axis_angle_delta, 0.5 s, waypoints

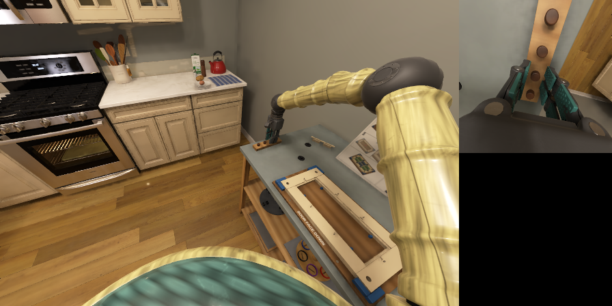R 919 23 43, 0 0 -100, 75 66 0, 30. Base. Camera 129 27 617, 69 23 -68, 32 -95 0

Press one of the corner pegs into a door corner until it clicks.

rotation: 0.23 0.16 0.96 0.8; gripper: 0.0
base: 0.0 0.0 0.0
